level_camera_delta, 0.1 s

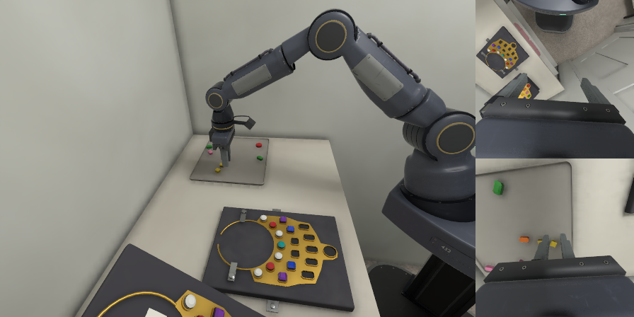R -60 456 654, 0 100 -1, -19 -1 -98, 22. L 360 52 108, 0 100 0, 64 0 -77, 110. Base. Camera 518, -3 57 82, 100 5 0

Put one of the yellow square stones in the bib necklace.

R484508534500500500499 L500500500 B500500500
